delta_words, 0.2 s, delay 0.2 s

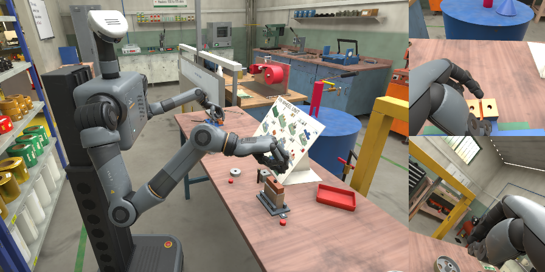R 195 368 542, 62 77 -15, 75 -64 -17, 0, tips 16 41 123, 24 52 125, 6 50 124, -13 41 61. L 77 585 1411, 22 79 -57, -85 -14 -52, 21, tips 17 -20 123, 26 -71 125, 6 -44 74, -13 -41 66. Base. Camera 1485, -1 44 90, 100 3 0

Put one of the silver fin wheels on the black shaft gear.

R right 0t501503499i500498500m500499499r500500500 L up 32 away 1 close 1t500500500i500500500m500500500r500500500 B500500500
